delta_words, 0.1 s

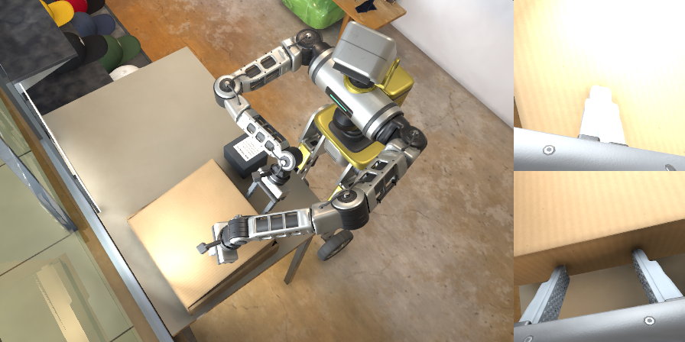R 67 1295 578, -43 84 -33, -61 0 79, 70. L -65 1284 412, -37 93 2, -20 -10 97, 0. Base. Camera 1403, 5 88 47, 100 -5 0

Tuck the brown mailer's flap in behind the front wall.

R left 4 up 1 near 3 tipaway 0 L left 1 up 1
